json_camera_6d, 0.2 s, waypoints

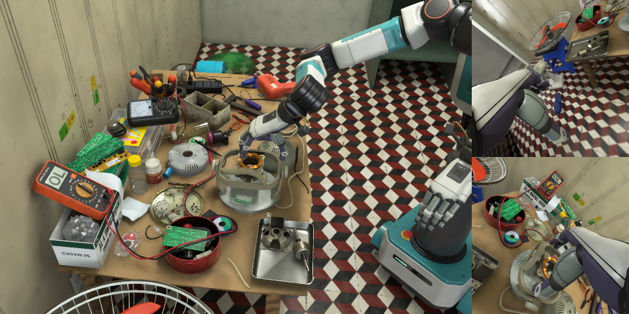R 70 -6 1224, 0 74 68, -99 -8 9, 89, tips 15 -5 122, 24 99 121, 6 100 123, -8 31 78, -18 32 70. L 466 123 1080, 1 76 65, 78 -41 47, 93, tips 15 10 122, 21 -103 119, 4 -105 123, -13 -106 119, -28 -102 98. Camera 976, 0 -76 -64
{"right": {"position": [0.070, -0.006, 1.224], "rotation": [-0.123, 0.672, -0.730, -0.992, -0.080, 0.093], "gripper": 0.089, "thumb": [0.015, -0.005, 0.122], "index": [0.024, 0.099, 0.121], "middle": [0.006, 0.100, 0.123], "ring": [-0.008, 0.031, 0.078], "little": [-0.018, 0.032, 0.070]}, "left": {"position": [0.466, 0.123, 1.080], "rotation": [-0.622, -0.508, 0.596, 0.783, -0.413, 0.466], "gripper": 0.093, "thumb": [0.015, 0.010, 0.122], "index": [0.021, -0.103, 0.119], "middle": [0.004, -0.105, 0.123], "ring": [-0.013, -0.106, 0.119], "little": [-0.028, -0.102, 0.098]}}

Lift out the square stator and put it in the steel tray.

{"right": {"position": [0.051, -0.032, 1.255], "rotation": [-0.124, 0.670, -0.732, -0.992, -0.081, 0.094], "gripper": 0.093, "thumb": [0.015, -0.008, 0.122], "index": [0.024, 0.101, 0.120], "middle": [0.006, 0.103, 0.123], "ring": [-0.008, 0.031, 0.078], "little": [-0.018, 0.033, 0.071]}, "left": {"position": [0.466, 0.122, 1.080], "rotation": [-0.622, -0.507, 0.596, 0.783, -0.412, 0.466], "gripper": 0.093, "thumb": [0.015, 0.010, 0.122], "index": [0.021, -0.103, 0.119], "middle": [0.004, -0.105, 0.123], "ring": [-0.013, -0.106, 0.119], "little": [-0.028, -0.102, 0.098]}}
